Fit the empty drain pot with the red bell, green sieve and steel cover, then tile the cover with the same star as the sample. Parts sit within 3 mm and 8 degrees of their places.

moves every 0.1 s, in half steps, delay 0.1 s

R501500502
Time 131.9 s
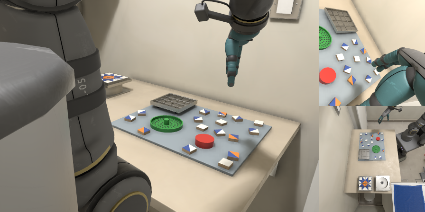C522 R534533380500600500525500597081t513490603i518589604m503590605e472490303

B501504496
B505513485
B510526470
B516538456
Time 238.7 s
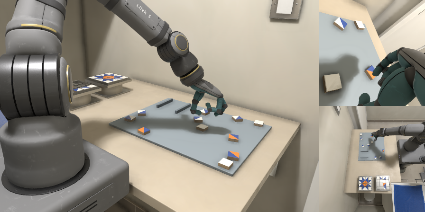C522 R533570410500600500600500492021t513516591i514563592m505536562e445479389

R550522381500532500500
R539526397500528500500
R526526422500520500500
R516526445497514499500
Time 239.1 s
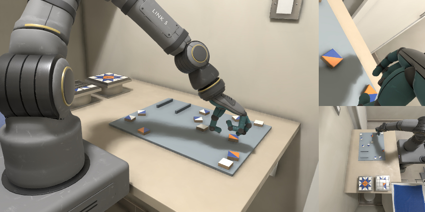C522 R542574390500600501596500473021t513516591i514563592m505536562e454480389

R509518470
R505510487
hold
hold
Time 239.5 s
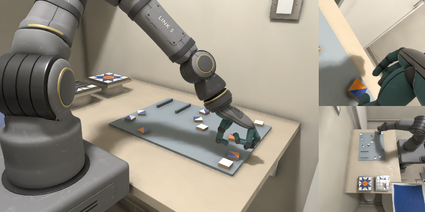C522 R544578383500600500595500467021t513516591i514563592m505536562e457481390

hold
hold
hold
R498500501
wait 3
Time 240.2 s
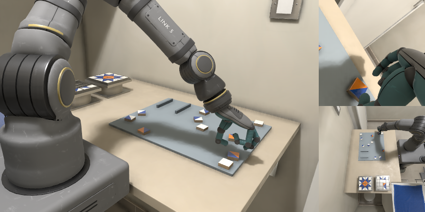C522 R544578383500600499595499467021t513516591i514563592m505536562e457481391

hold
R502510499
R500518500501500502500
R500528500
R502532499
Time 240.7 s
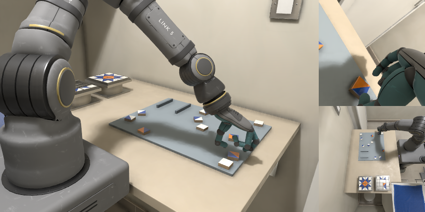C522 R544580383500600500595500467021t513516591i514563592m505536562e458482391

R502530499
R502522499
R500512500
R500506500
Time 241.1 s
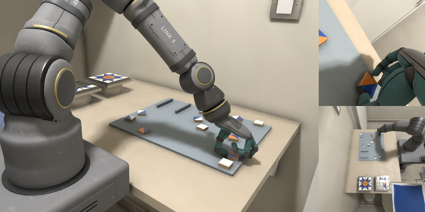C522 R544584383500600500595500467021t513516591i514563592m505536562e461484392

hold
Rt500503500i500497500
Rt501509500i501494500
Rt501510500
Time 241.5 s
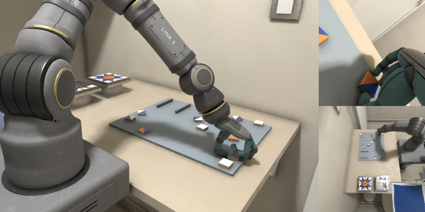C522 R544585383500600500595500467020t513517591i514561592m505536562e461484393

Rt501508500i501494500
Rt500497499i500499499
Rt499497499i500496498m500500499
Rt500500498i501494497m500500497
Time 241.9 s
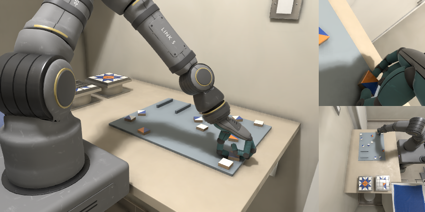C522 R544585383500600500595500467013t514521591i514558592m505536562e461484393

Rt500504498
Rm500500497
Rt501506499i501494499m500500497
hold
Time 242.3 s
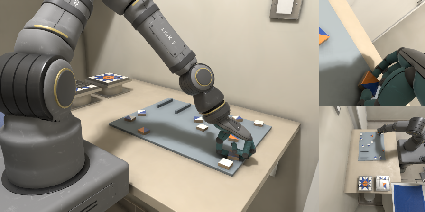C522 R544585383500600500595500467012t514521590i515556591m505536559e461484393

Ri501493498m500500497
Rt500506498
hold
Rm500500498
R500492500
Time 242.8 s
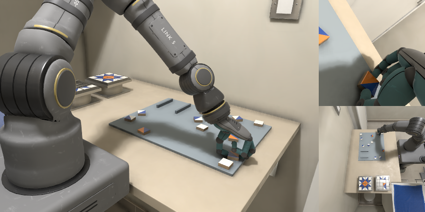C522 R544585383500600500595500467012t514521591i515556592m505536556e461484393

R501480502
R497466514500496500500t500505498m500501498
R490456537500490500500
R481450569500484500500
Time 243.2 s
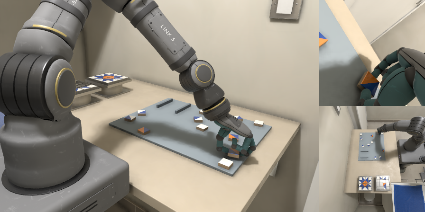C522 R544582384500600500595500468012t514521591i515556592m505537554e459483392

R469452596500476500500
R459458613500472500500
R449466621500468500500
R439470623500466500500
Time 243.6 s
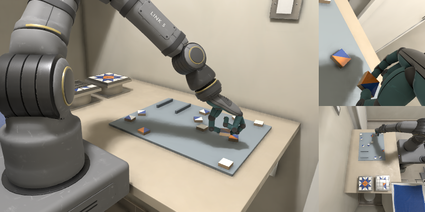C522 R539574398500600500598500479013t514521591i515556592m505537553e451481391

R431474620500466500500
R423478617500466500500
R417482611501464502500
R408484606501464502500
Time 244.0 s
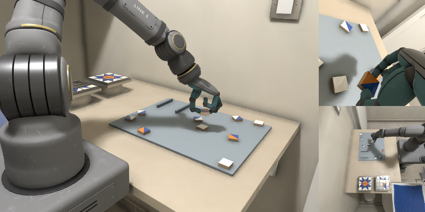C522 R528569418500600499600500499013t514521591i515556592m505537553e442480390

R403486599501464502500
R396488594500466500500
R391488587502466499500
R386490580501466502500
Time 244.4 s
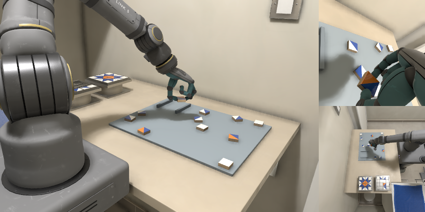C522 R512567436500600499598500520013t514521591i515556592m505537553e434480387

R381492574501468502500
R379492568501468502500
R375494564500468500500e452506479
R372494556500468500500
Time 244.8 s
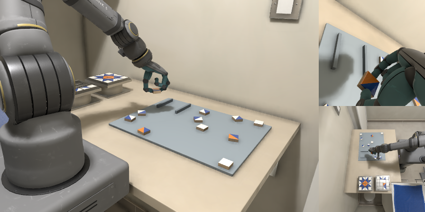C522 R493566450500600500592500538013t514521591i515556592m505537553e427480384

R369496551500470500500
R370496546501472502500
R367498541501472502500
R366498537501472502500
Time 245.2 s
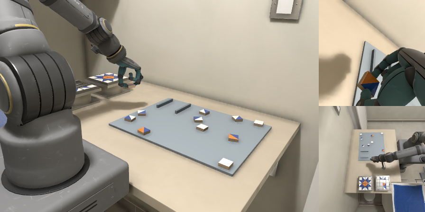C522 R468565460500600500583500556013t514521591i515556592m505537553e417481380

R364500531500472500500
R364502527500474500500
R363504525501474502500
R370504520501476502500
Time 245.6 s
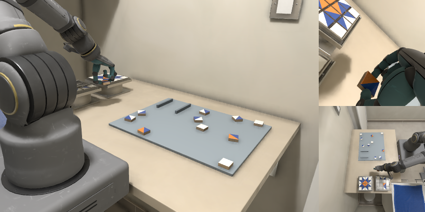C522 R447565465501600500574500567013t514521591i515556592m505537553e413483378

R381506517501478502500
R403508513500482500500
R427510507500486500500
R456508503
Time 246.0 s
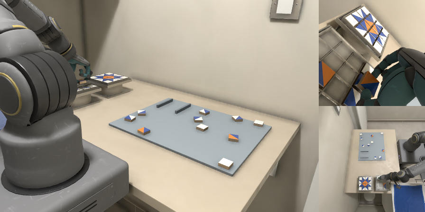C522 R426566469500600500565500576013t514521591i515556592m505537553e408486376

R478506500
hold
hold
hold
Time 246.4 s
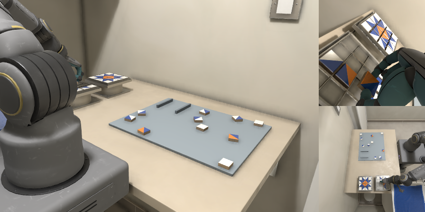C522 R420567469501600500562500578013t514521591i515556592m505537553e406487376

hold
hold
R504498500
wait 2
R504504498
R504510498501498502500
R504516498
R502518499
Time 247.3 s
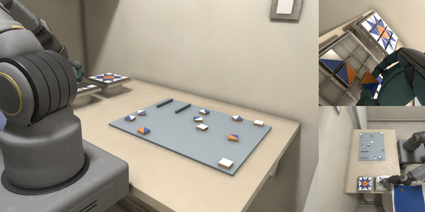C522 R421568469500600500562500578013t514521591i515556592m505537553e406487376

R502518499
R502516499
R503512501
R504510500t500504498i501495498
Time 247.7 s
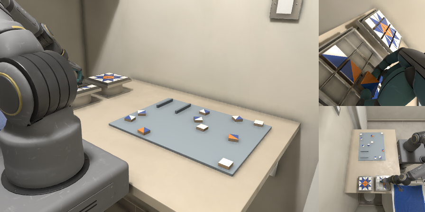C522 R420571469500600501562500579013t514521591i515556592m505537553e405488377

Rt500501499i500498499
R502502499t500499500i500501500
Rt500498500i500501500
Rt500497500i500502500
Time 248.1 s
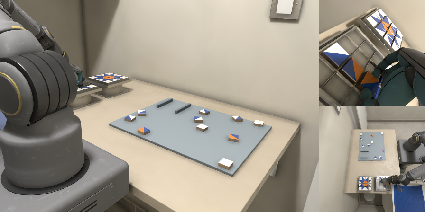C522 R421572469500600501562500579014t514521591i514557592m505537553e405489377

Rt500497500i500502500
Rt499496500i499504500
Rt499498500i499504500m500499503
Rm500499506
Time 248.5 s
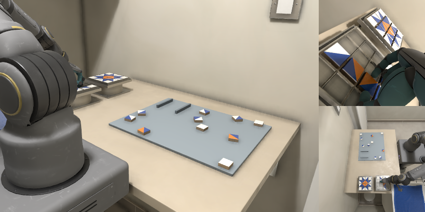C522 R421572469500600501562500579018t514518591i514559592m505537553e405489377

Ri500501499m500498506
Rm500500505
Rm500500504
Rm500501503
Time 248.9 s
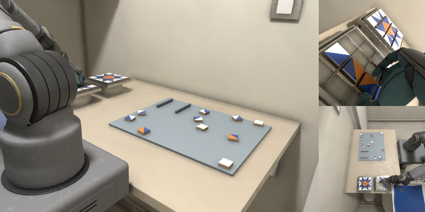C522 R421572469500600501562500579020t513517591i514561591m505536559e405489377

hold
hold
R504486500m500500501
R510476498498498501500t500499500i500501500
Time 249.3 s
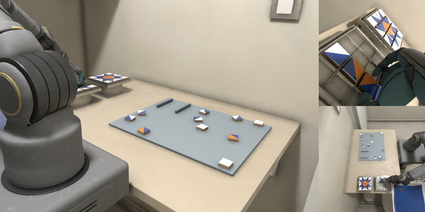C522 R421572469500600501562500579020t513517591i514561591m505537562e405489377

R535470496
R566476492500494500500
R597482487500492500500
R619488483500492500500
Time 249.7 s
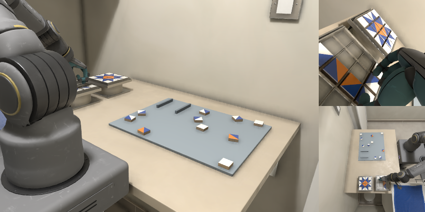C522 R427568469500600500560500580021t513516591i514562591m505536562e408486376

R631490477500490500500
R636494473500490500500
R636496469500490500500
R636498467500490500500
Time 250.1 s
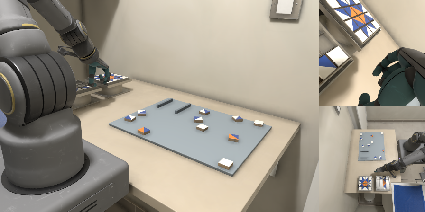C522 R448567464499600500555500583021t513516591i514562591m505536562e420478377

R636500462500490500500
R636502458500490500500
R635502454500490500500
R631500451500490500500
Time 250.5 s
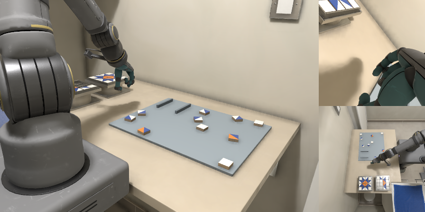C522 R471567458499600500550500587021t513516591i514562591m505536562e436473376

R628500448500490500500e594490476
R625502447500490500500e584494473
R622504444499490498500e577500472
R620504441501490497500e576502470
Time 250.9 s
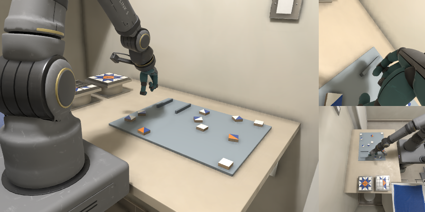C522 R494568448499600499544501590021t513516591i514562591m505536562e455470371

R621504436502490499500
R621506432502490499500
R621508427500488500500
R620510425500488500500
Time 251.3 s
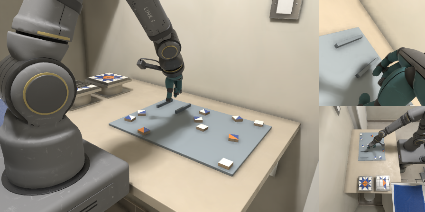C522 R511569438500600500540500592021t513516591i514562591m505536562e465471367

R618512420500488500500
R615514417500490500500
R611516414500490500500
R607520414500490500500
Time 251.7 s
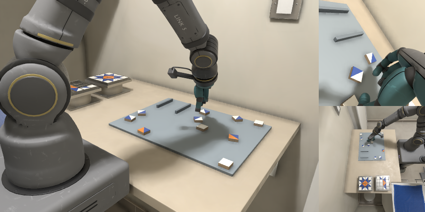C522 R531571425499600500533500594021t513516591i514562591m505536562e475474363

R598522418500492500500
R586524425499492498500
R567526442499494498500
R548526458
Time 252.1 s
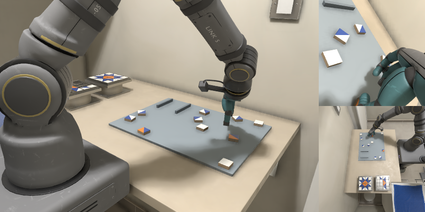C522 R547574411500600500528500596021t513516591i514562591m505536562e485479359

R527522476500498500500
hold
hold
hold
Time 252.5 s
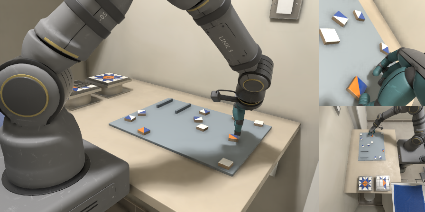C522 R551578407500600500527500596021t513516591i514562591m505536562e490483357

hold
hold
hold
R498500501
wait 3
R498508501
R498518501
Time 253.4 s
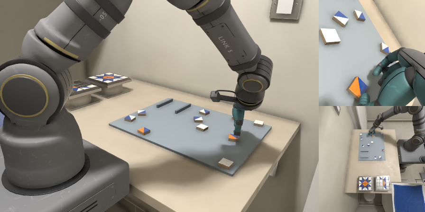C522 R551578407500600500527500596021t513516591i514562591m505536562e490483357

R498528501
R500532500
R500528500
R501520502
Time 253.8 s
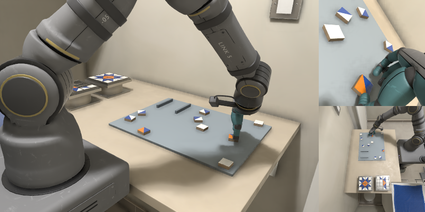C522 R551582407500600500527500596021t513516591i514562591m505536562e492484357

R501512502
hold
hold
Rt500503500i500497500
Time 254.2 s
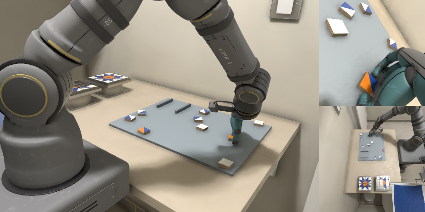C522 R551585407500600500527500596021t513516591i514562591m505536562e493486357

Rt501509500i501492500
Rt501505500i500499500
Rt500503499i500498499m500500499
Rt500496500i500499500m499500500
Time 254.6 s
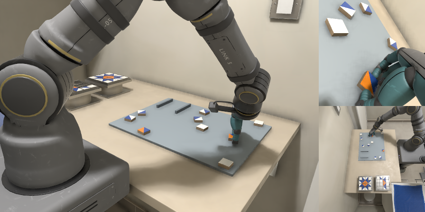C522 R551585407500600500527500596014t514521591i514559591m505536562e493486357

Rt500499499i501496499m500500499
Rt500502499i501494499m500500497
Rt500505498i501493498
Rm500500497
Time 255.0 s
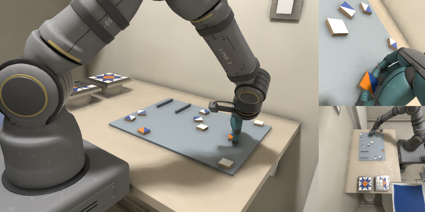C522 R551585407500600500527500596013t514520590i515555591m505537560e493486357

Rt501506499i501494499m500500497
Ri501494498
Ri501493498m500500497
Rt500505498
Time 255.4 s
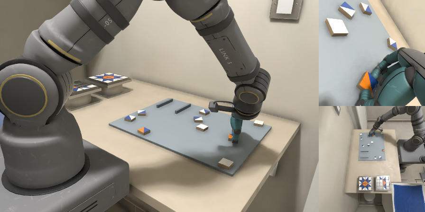C522 R551584407500600500527500596012t514521591i515555592m505537557e493486357

hold
Ri501493497m500500498
R500494500
R498480501
R486466508500496500500m500501499
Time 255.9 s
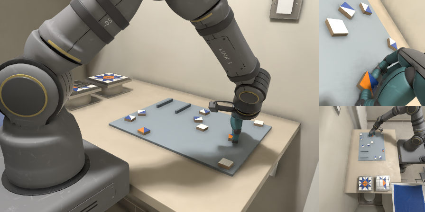C522 R551584407500600500527500596012t514521591i514556592m505537554e493486357

R465452519500490500500
R437450535500484500500
R412452548500478500500
R392460558500472500500
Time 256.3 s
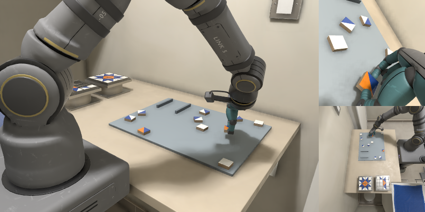C522 R546578410500600500523500597013t514521591i514556592m505537553e488481357

R382466565500470500500
R378472566500468500500
R376476567500468500500
R376478565500468500500
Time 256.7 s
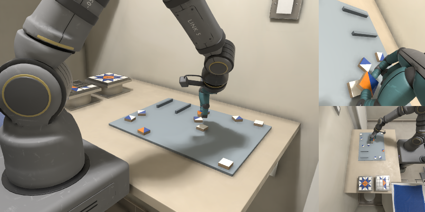C522 R527571420500600500506500600013t514521591i514556592m505538553e479475359

R376480565499468503500
R376484567499468503500
R376486567501468502500
R376488567500468500500
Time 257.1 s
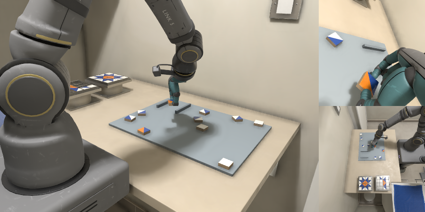C522 R506568432500600500488500599013t514521591i514556592m505538553e471472362

R376488567500468500500
R376488567500468500500
R375490568501468502500
R375492568501468502500
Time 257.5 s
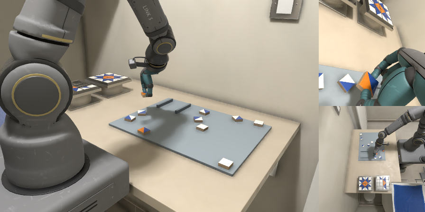C522 R485566444501600499469501595013t514521591i514556592m505538553e467471365

R376492567501468502500
R376494567500468500500
R376494567500468500500
R375496568501468502500
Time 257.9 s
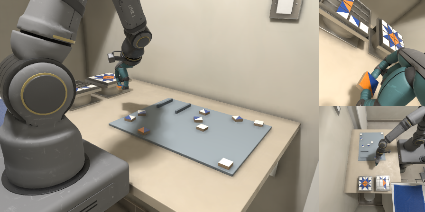C522 R461565457500600499450501587013t514521591i514556592m505538553e466474374

R374498566501468502500
R376500565501468502500
R376500567502468499500
R383502562502470499500
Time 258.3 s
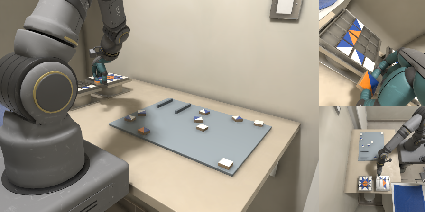C522 R443565467500600499436501577013t514521591i514556592m505538553e464477382

R394506558503472501500
R413508545501478502500
R437512535501484502500
R459510522500490500500
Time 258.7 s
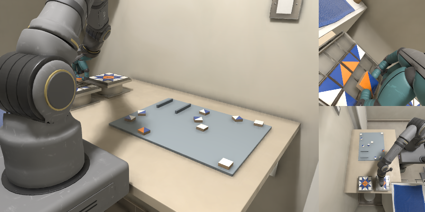C522 R424566478500600500424501565013t514521591i514556592m505538553e459485394

hold
hold
hold
hold
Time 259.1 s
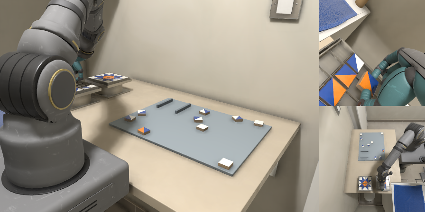C522 R419567481501600499421501562013t514521591i514556592m505538553e457488397

hold
hold
R504498498
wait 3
R502502499
R502508499
R502516499
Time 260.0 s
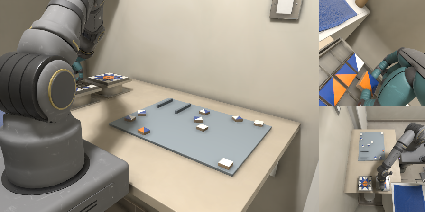C522 R419567481500600500421501562013t514521591i514556592m505538553e457488397

R502518499
R502518499
R502518499
R502514499
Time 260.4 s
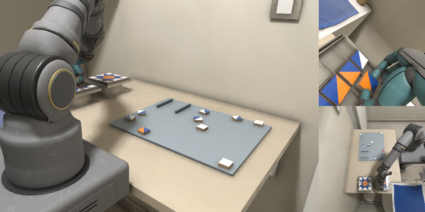C522 R419570481500600500421501562013t514521591i514556592m505538553e458489398

R502510499t499503499i501494498
Rt500501499i501498499
Rt500499500i500501500
Rt500498500
